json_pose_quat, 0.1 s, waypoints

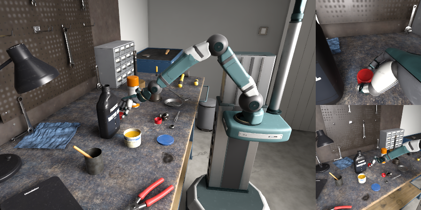R 131 -669 897, 52 -41 -75, -62 -78 0, 23, tips 15 21 125, 15 73 125, 6 44 63. Camera 1080 -352 1400, -90 -11 -42, -12 99 0
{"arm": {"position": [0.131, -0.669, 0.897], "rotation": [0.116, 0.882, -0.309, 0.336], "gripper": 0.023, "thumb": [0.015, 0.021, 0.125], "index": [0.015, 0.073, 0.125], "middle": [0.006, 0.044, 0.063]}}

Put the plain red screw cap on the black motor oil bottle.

{"arm": {"position": [0.131, -0.669, 0.901], "rotation": [0.118, 0.881, -0.312, 0.335], "gripper": 0.009, "thumb": [0.016, 0.032, 0.123], "index": [0.016, 0.062, 0.123], "middle": [0.006, 0.045, 0.063]}}
